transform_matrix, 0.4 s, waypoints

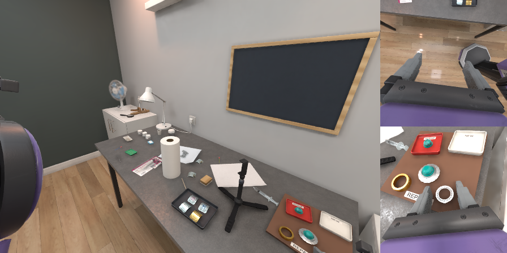R 540 -373 30, 80 -9 -60, -11 -99 0, 55. L 350 466 436, 32 -21 -92, -62 -78 -3, 94. Base. Camera 141 19 628, 91 19 -37, 21 -98 0
right matrix: 0.592 -0.114 0.798 0.540 -0.066 -0.993 -0.093 -0.373 0.803 0.003 -0.596 0.030; gripper: 0.055
left matrix: 0.716 -0.621 0.318 0.350 -0.585 -0.783 -0.213 0.466 0.381 -0.034 -0.924 0.436; gripper: 0.094
base: 0.000 0.000 0.000

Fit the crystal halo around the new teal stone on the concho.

right matrix: 0.592 -0.114 0.798 0.541 -0.065 -0.994 -0.093 -0.373 0.803 0.003 -0.596 0.036; gripper: 0.035
left matrix: 0.716 -0.621 0.318 0.350 -0.585 -0.783 -0.213 0.466 0.382 -0.033 -0.924 0.436
